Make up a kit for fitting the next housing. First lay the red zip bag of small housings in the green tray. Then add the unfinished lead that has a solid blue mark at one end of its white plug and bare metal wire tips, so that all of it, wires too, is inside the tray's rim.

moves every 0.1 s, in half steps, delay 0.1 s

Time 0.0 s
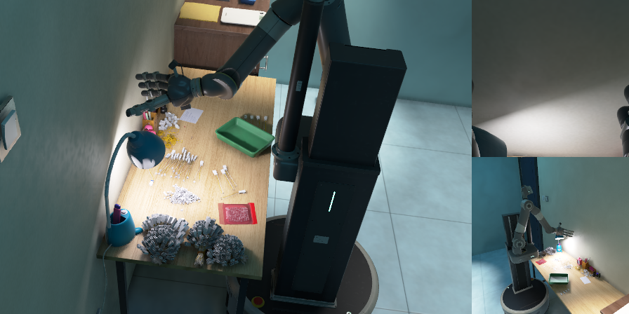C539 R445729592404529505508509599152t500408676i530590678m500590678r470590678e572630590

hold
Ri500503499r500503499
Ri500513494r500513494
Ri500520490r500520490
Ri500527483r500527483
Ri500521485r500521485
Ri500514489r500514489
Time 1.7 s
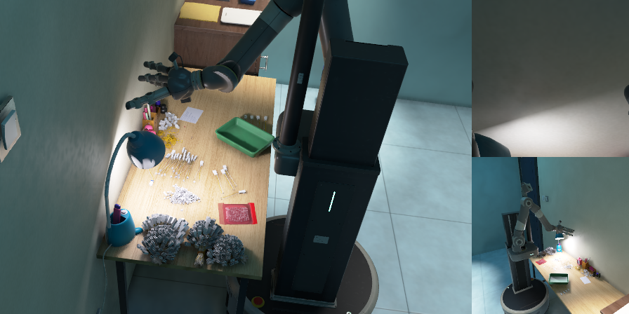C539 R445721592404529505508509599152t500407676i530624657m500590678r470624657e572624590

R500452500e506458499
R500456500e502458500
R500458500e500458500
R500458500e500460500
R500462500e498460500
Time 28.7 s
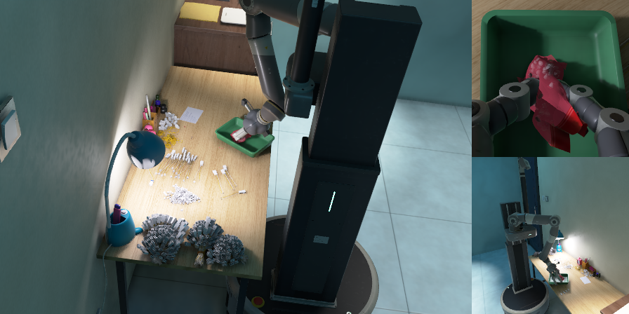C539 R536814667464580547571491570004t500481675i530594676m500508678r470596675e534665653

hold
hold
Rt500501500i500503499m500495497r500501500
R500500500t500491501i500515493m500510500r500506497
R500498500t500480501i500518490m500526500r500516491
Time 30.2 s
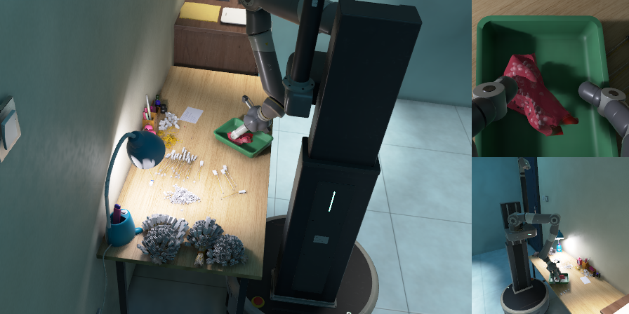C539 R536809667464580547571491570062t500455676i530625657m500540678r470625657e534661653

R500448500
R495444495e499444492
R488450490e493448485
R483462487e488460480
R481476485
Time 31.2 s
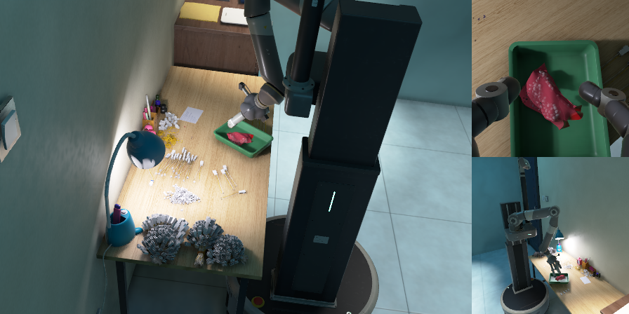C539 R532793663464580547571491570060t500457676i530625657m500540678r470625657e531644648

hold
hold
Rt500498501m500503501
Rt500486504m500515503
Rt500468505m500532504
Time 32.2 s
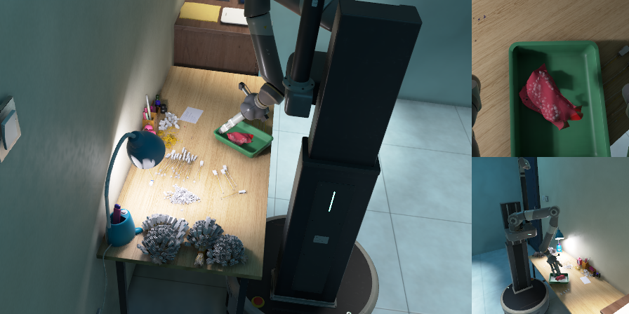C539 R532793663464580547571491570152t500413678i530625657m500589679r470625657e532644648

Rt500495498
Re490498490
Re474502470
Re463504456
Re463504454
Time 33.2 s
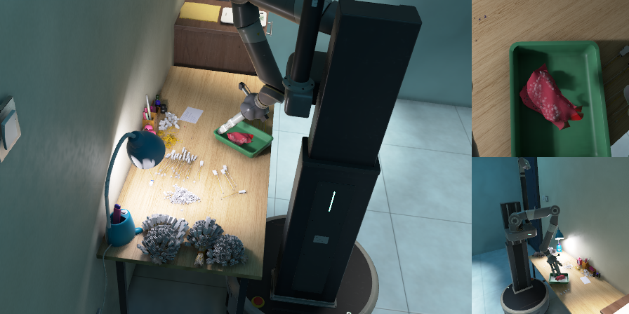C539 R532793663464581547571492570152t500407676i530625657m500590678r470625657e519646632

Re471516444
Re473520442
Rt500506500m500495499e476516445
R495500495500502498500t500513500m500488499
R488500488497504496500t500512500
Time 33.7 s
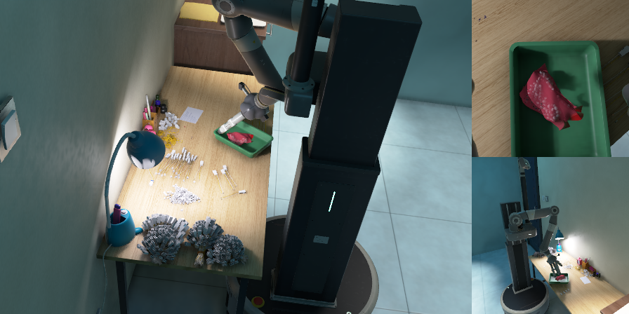C539 R532793663464581547571491570152t500411676i530625657m500586679r470625657e512651617

R478498482495506497500t500510500m500489500e492480467
R471498475495508495500t500508500m500488500e490472457
R462498468495512493500t500507499m500487500
R455500466492514491500t500506499m500488500
R453500464490516490500t500506499m500488500
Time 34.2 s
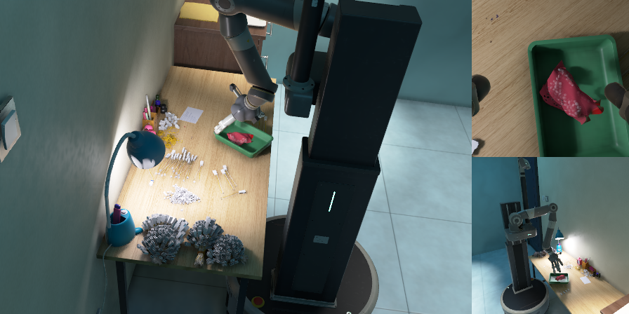C539 R524793656472584546576491564117t500426676i530625657m500566678r470625657e510645607

R455498464488518490500t500507500m500488500
R457498465486520490500t500509500m500488500
R459498467486520490500t500509500m500488498
R460498469486518490500t500510500m500488493
R462500468486518490500t500510500m500488488
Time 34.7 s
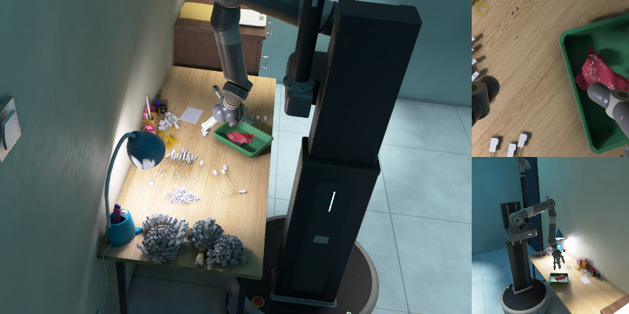C539 R512793646487591539586491550088t500436676i530625657m500548677r470625657e510635598

R462500472486518492500t500510500m500487485
R464498472484518493500t500510500m500489489
R466498472484520493500t500509498m500490494
R465500474485520495500t500512491m500491499
R465500474485518495500t500512487m500495500
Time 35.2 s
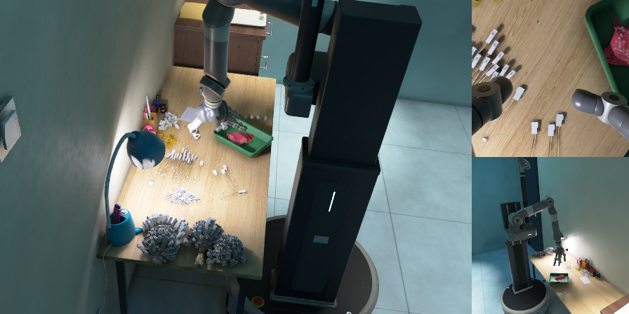C539 R502793638500596527593490535055t500450675i530625657m500529660r470625657e511632592

R467498474485518495500t500512485m500495500e501500504
R467498474485518495500t500511489m500496499e500502510
R467500476485518495500t500508494m500497500
R467500474483518497500t500506498m500498500
R466500472483520497500t500505500
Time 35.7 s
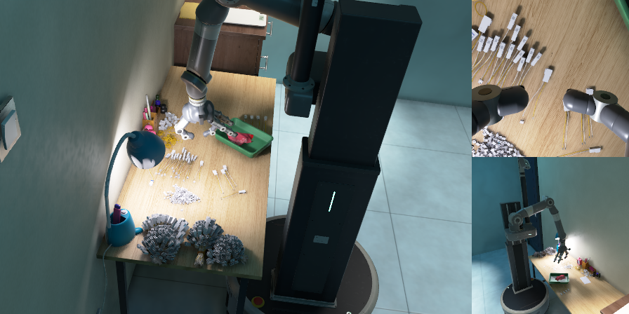C539 R493793630509599513597489520031t500468657i530625657m500522660r470625657e510633592

R464500472483520497500t500507501
R462500472484518499500t500503500i500499501m500498499r500499500
R462500470484518499500t500503499i500494505m500495498r500496503
R462500470484518499500t500499500i500500501m500499500r500500499
R459500467484518499500t500502499i500499501m500498499r500499501
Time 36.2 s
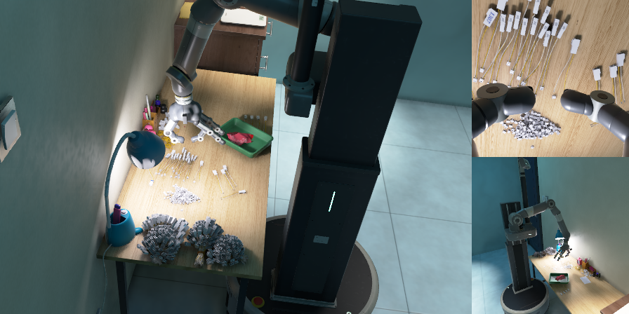C539 R483793622512599496599488503022t500474657i530622659m500519659r470622659e510636596

R455500464484518501500t500502501i500503497m500503501r500503498
R452502460486518501500i500502498r500502499
R452506460488516500500
R449510456490512502500
R447516455492508501500
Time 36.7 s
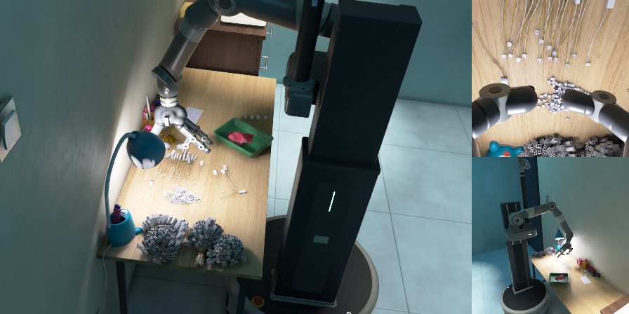C539 R470794611510598481598487488022t500476658i530624657m500521660r470625657e509642598

R449526456494506503500
R456536461
R462542468
R468546471
R476548478
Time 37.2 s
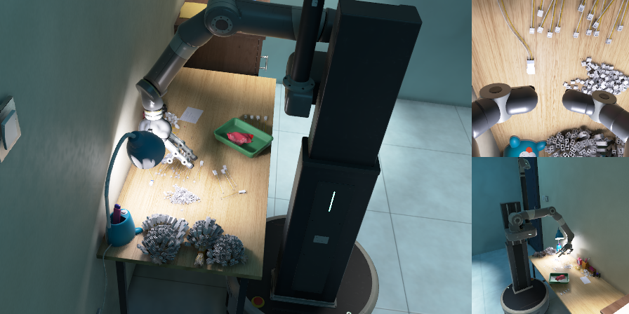C539 R457803600509597478598488485022t500476658i530624657m500521660r470625657e506655593

R483546485
R488540490
R493536493
R495530497
R498522498500500500500
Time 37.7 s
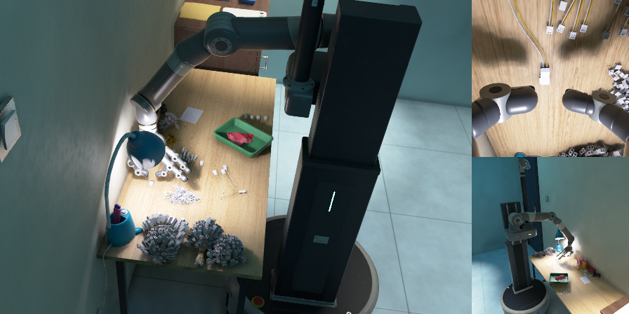C539 R453815597509597478598488485022t500476658i530624657m500521660r470625657e506670592

R498514500
R500510500
hold
hold
hold
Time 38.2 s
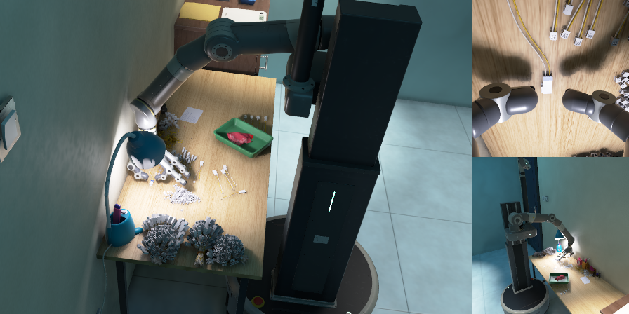C539 R453818597509597478598488485022t500476658i530624657m500521660r470625657e507675592

R500502500
R500508498
R500512498
R500512500
R500510500
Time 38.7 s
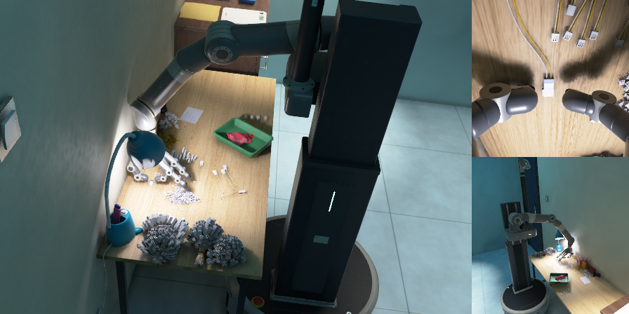C539 R453820596509597478598488485022t500476658i530624657m500521660r470625657e507676592

R498510500
R500510500
R502510500
R500500500
R502498500
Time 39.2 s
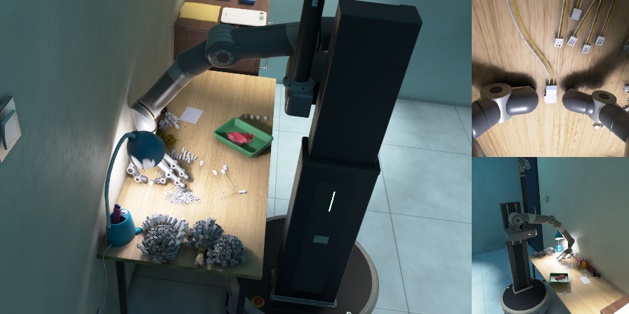C539 R453822596508597478598488485022t500477657i530624657m500521660r470625657e508679592

hold
hold
hold
hold
Rt500504500m500496500
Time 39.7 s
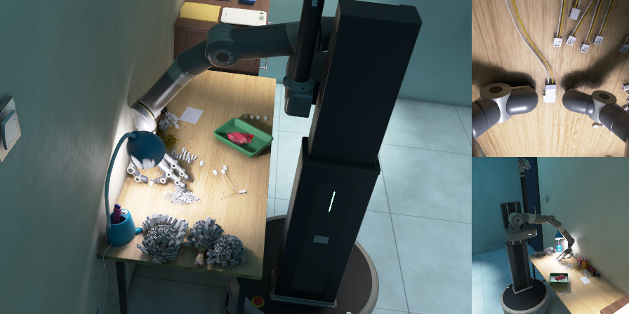C539 R453821596509597478598488485022t500476658i530624657m500521660r470625657e508679592

Rt500505500m500495500
Rm500495500
Rt500504500m500495500
Rt500503500m500495500
Rt500503500m500495500
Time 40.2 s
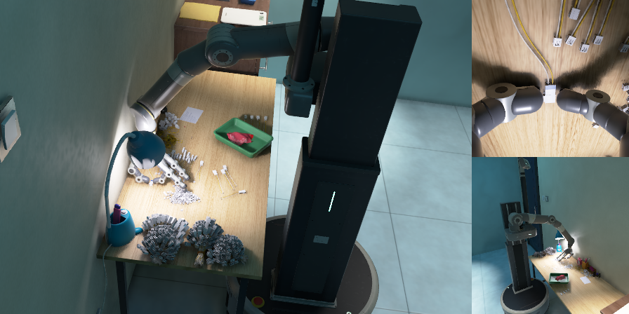C539 R453822596509597478598488485011t500481658i530624657m500515660r470625657e508679592

Rt500504500m500495500
Rt500504500m500495500
Rt500501500m500499500
Rt500501499i500499502m500497498r500499501
Rt500501498i500495504m500496497r500495504
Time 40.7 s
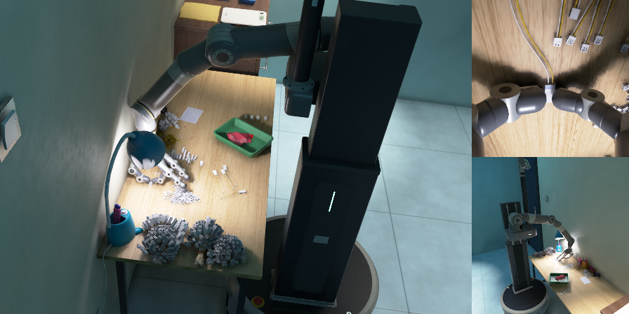C539 R453821596509597478598488485005t500484659i530624657m500512661r470625657e508679592

R500494500t500503498i500493506m500494497r500493506
R500486500i500492506m500495498r500493506
R502478500i500492506r500492506
R504472501i500492506r500495504
R505466505i500493505r500497502
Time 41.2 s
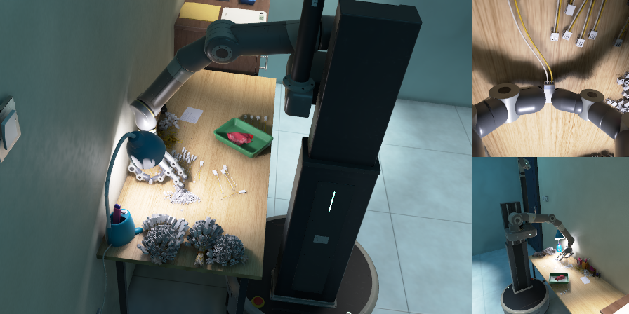C539 R453818596508597478598488485004t500483659i530614665m500511660r470615665e507676592

R507464507i500493505r500497502
R509470506
R509478506i500496502r500497502
R507488505
Rr500497502
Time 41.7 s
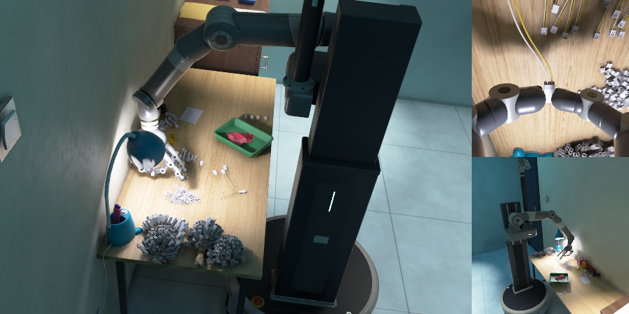C539 R455810598508597478598488485004t500483659i530605671m500511660r470611668e506666592

hold
hold
R511494506
R525486514
R545474524
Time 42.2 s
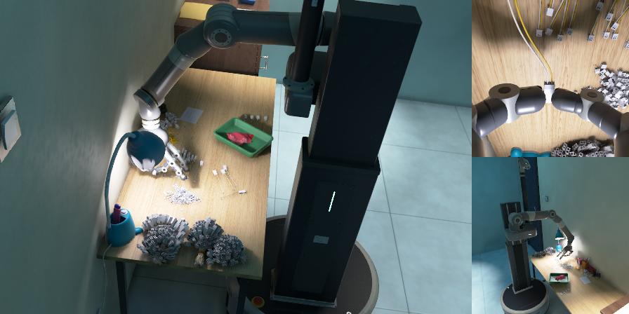C539 R457809599509597478598488485004t500483659i530605671m500511660r470609669e506664592

R563468533500502500500
R579466542500506498500
R588468547497512496500
R592472548497516494500
R593480550497520492500
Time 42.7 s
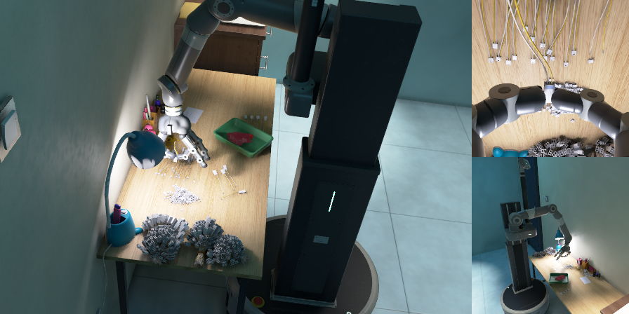C539 R477801610508597476597487478004t500483659i530605671m500511660r470609670e508647602

R595488550497524492500
R595494552495526493500
R595496552494526491500
R597498551494526491500
R597500551495526493500
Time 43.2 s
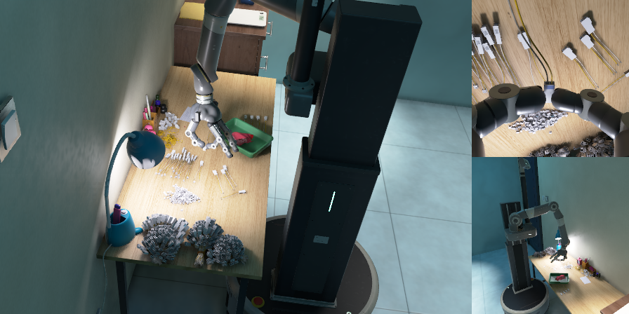C539 R503798624508595471588480457004t500483659i530605671m500511660r470609670e515638619

R595500552495524495500
R595500552495522495500
R595502552495520495500
R593504550497514494500e551504570
R586510545497510496500e548510562
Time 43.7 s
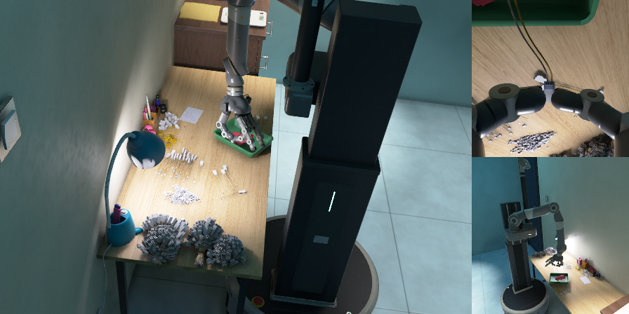C539 R529799638505594465576473441004t500483659i530605671m500511660r470609669e527637640

R568528536
R551546525
R529554515
R513554506
R502546502
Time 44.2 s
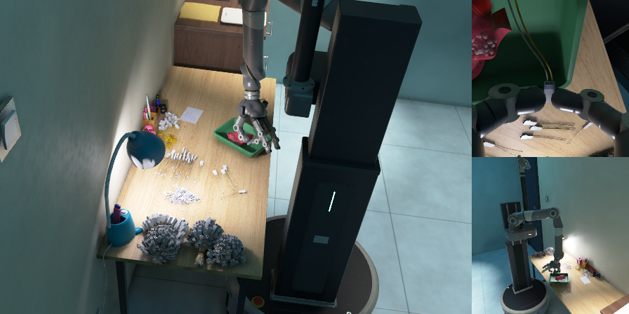C539 R544809645505593464574472439004t500483659i530605671m500511660r470609670e536646654

R500536500
R500524500
R500514500
R500508500
hold
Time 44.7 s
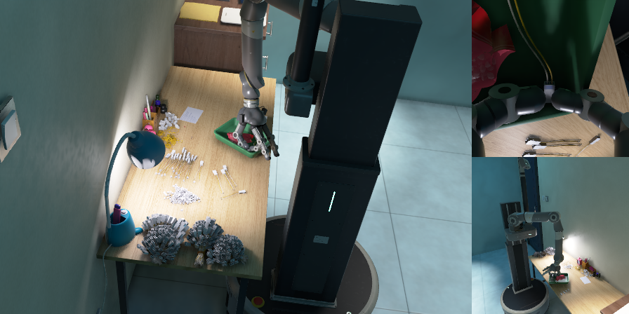C539 R544817645505593464574472439004t500483659i530605671m500511660r470609670e536655655

hold
hold
R500500502t500502499m500496498
R498498502t500501499m500499499
Rt500499500m500501500
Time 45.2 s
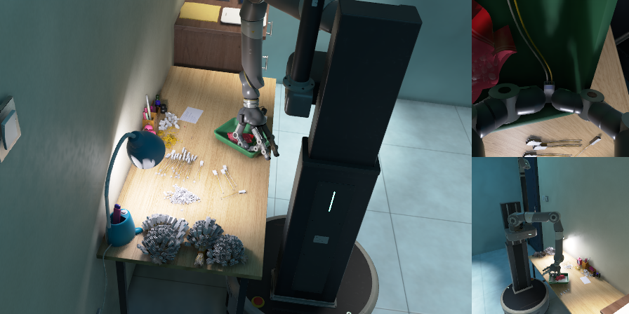C539 R544817646505593464574472439004t500483659i530605671m500511660r470609670e536655655

R498496500t500498500m500502500
R498492502t500496500m500504500
R498488502t500490500i500509495m500512500r500507495
R500484500t500483500i500513492m500519500r500511492
R500478500t500483501i500514490m500520501r500512490
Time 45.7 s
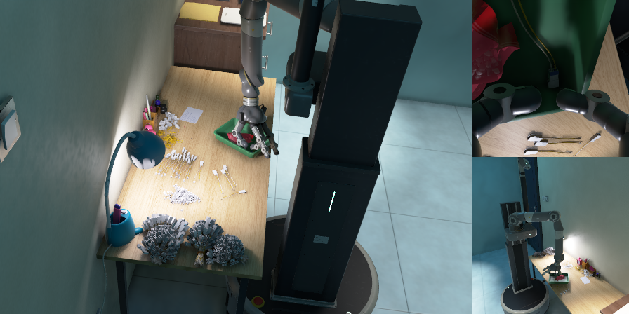C539 R543815646505593464574472439018t500477659i530610668m500519660r470612667e536653654

R500466500i500510492r500509492
R500456500502500500500i500507494r500506495
R500454500509494496500r500504497
R500456500517486493500
R500460500523482490500i500502499
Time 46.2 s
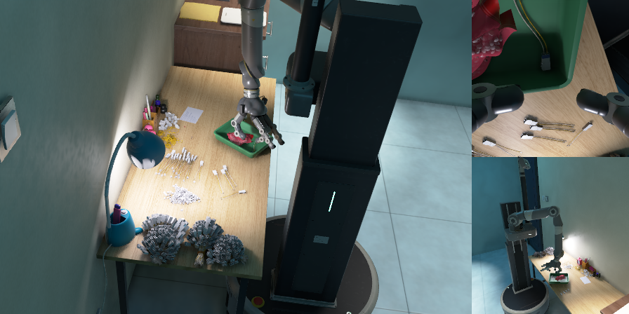C539 R543804646508595469575474440050t500462659i530623658m500535661r470624657e535643651

R502462502526480489500
R504464501526480489500
R505466503528480489500
R503470504528480489500
R505470503531482490500
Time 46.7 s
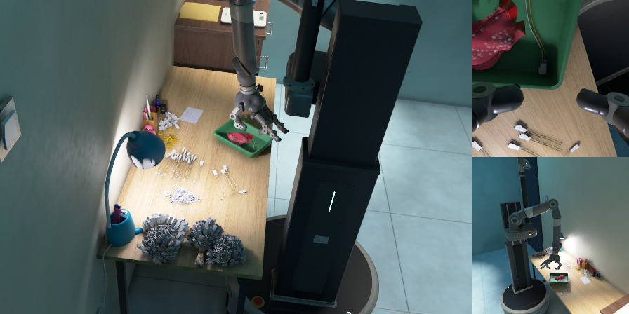C539 R544794648520598496584481449050t500462660i530624658m500535661r470624657e523631631

R507470507531482492500
R508470509529482493500
R508472509527484493500
R508474509525486493500
R509476506521488494500
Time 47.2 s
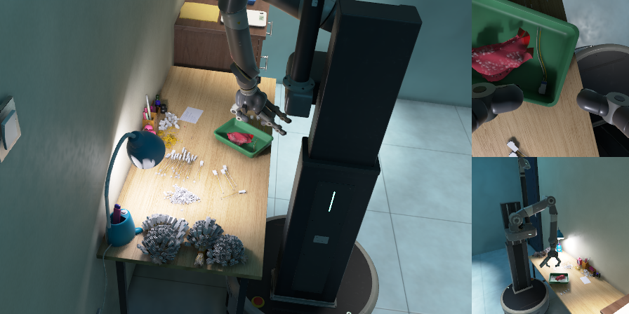C539 R546786650524594525590488459050t500462660i530624658m500535661r470624657e515627607

R507480507516492497500
R505484507512494498500
R503488506
R502494502504498499500
hold
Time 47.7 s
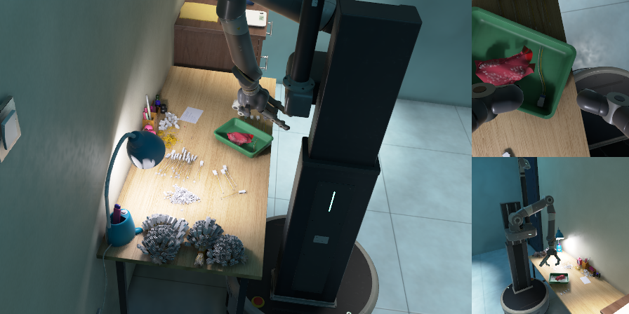C539 R547781652524590537592490463050t500462660i530624658m500536661r470624657e512627595

hold
hold
hold
hold
hold
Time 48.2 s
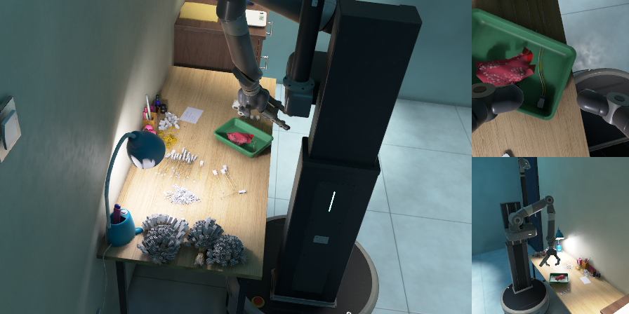C539 R547781652524589538593490464050t500462660i530624658m500536661r470624657e512628594

hold
hold
hold
hold
hold
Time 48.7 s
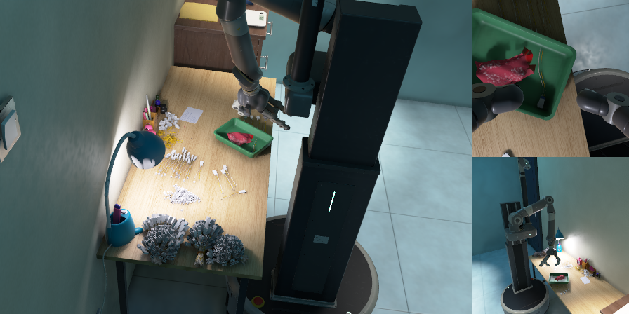C539 R547781652524589538593490464050t500462660i530624658m500536661r470624657e512628594

hold
hold
hold
hold
hold
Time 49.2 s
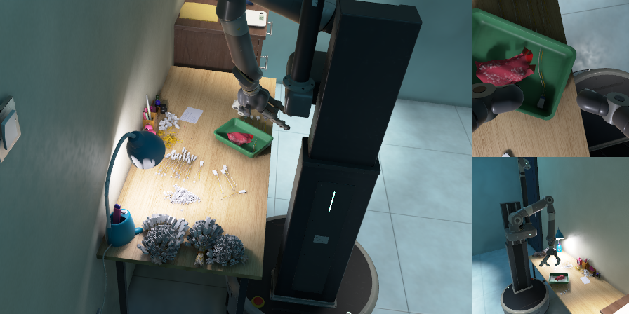C539 R547781652524589538593490464050t500462660i530624658m500536661r470624657e512628594

done
